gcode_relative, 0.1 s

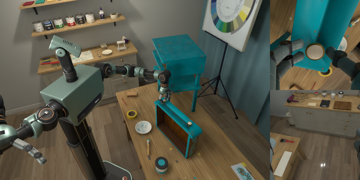R 365 -517 861, 77 -39 -50, -47 -88 -4, 126, tips 0 -75 146, 12 74 147, -12 74 147. L 428 468 337, 0 -1 -100, -32 -95 0, 34, tips 0 26 146, 12 -25 147, -12 -25 146. Camera 809 -561 1324, -41 67 -62, 88 47 -9

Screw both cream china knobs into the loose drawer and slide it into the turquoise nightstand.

T2 G91 G1 X-0.6 Y0.6 Z0.0 A0.1 B0.1 C11.8 S34.1
